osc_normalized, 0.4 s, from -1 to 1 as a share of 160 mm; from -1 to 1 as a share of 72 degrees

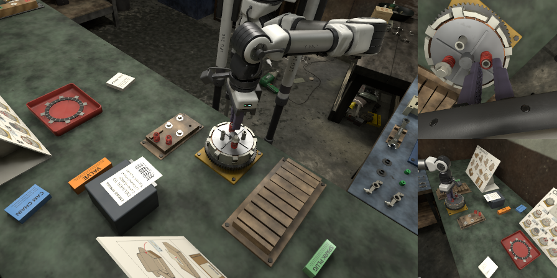R 670 61 107, 0 0 -100, -86 -51 0, 16. Base. Camera 1192 152 610, -64 -20 -74, -36 93 7

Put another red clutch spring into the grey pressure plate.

[0.000, 0.000, 0.003, 0.000, 0.000, -0.002, 0.43, 0.000, 0.000, 0.000]
